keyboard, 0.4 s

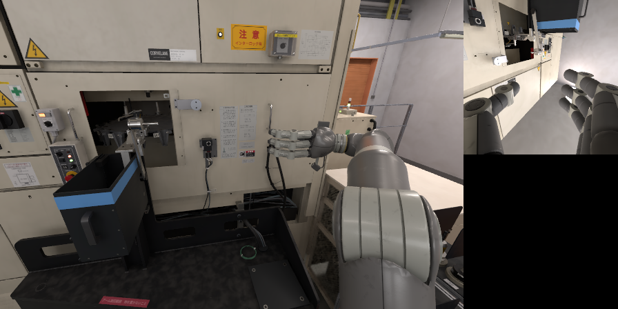R 153 184 610, -95 0 31, -31 -2 -95, 77, tips 0 -51 176, 30 49 178, 0 49 178, -30 49 178. Base. Head 8 22. Camera 1890, 0 37 93, 100 0 0

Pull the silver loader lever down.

> a1 B 94 6 8.0
